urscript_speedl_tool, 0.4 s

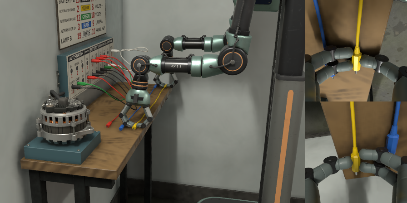R 72 502 1859, -2 99 17, -96 -7 27, 8, tips 0 -13 128, 12 12 129, -12 12 130. L -60 502 1281, -11 99 -12, 97 8 -23, 8, tips 0 13 128, 12 -12 129, -12 -12 130. Base. Camera 501, 0 30 95, 100 -1 0

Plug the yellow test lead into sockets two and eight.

speedl(in_tool([0.003, 0.000, -0.014, 0.00, 0.00, 0.00]), a=5) # right
rq_move(255) # right
set_thumb([0.000, 0.004, -0.005]) # right
set_index([0.000, -0.004, -0.005]) # right
set_middle([0.000, -0.003, -0.004]) # right
speedl(in_tool([0.003, -0.001, -0.014, 0.00, 0.00, 0.00]), a=5) # left
rq_move(255) # left
set_thumb([0.000, -0.010, -0.005]) # left
set_index([0.000, 0.006, -0.003]) # left
set_middle([0.000, 0.008, -0.003]) # left
set_base([0.000, 0.000, 0.000])
